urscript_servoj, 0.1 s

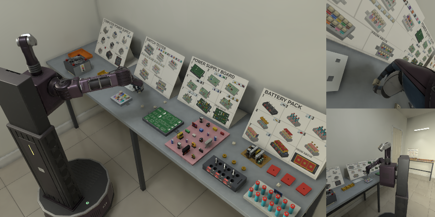R joints 99 55 -122 104 50 -77 114, 518 -323 48, 1 -2 -100, 59 -81 2, 6, tips 13 26 104, 13 53 105, 6 37 60, -8 34 53, -18 33 48. Torso joints 589. Base. Camera -810 -1262 1210, 67 39 -64, 46 -89 -6
servoj([1.7226, 0.9653, -2.1219, 1.8151, 0.8792, -1.3512, 1.9980])
rq_move(236)
set_thumb([0.013, 0.026, 0.104])
set_index([0.013, 0.053, 0.105])
set_middle([0.006, 0.037, 0.060])
set_ring([-0.008, 0.034, 0.053])
set_little([-0.018, 0.033, 0.048])
set_torso([0.589])
set_base([0.000, 0.000, 0.0000])

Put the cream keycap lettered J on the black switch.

servoj([1.7965, 1.0320, -2.1598, 2.0900, 0.8023, -1.3664, 1.9466])
rq_move(239)
set_thumb([0.013, 0.027, 0.104])
set_index([0.013, 0.053, 0.104])
set_middle([0.006, 0.037, 0.061])
set_ring([-0.009, 0.034, 0.053])
set_little([-0.018, 0.033, 0.049])
set_torso([0.587])
set_base([0.000, 0.000, -0.0005])
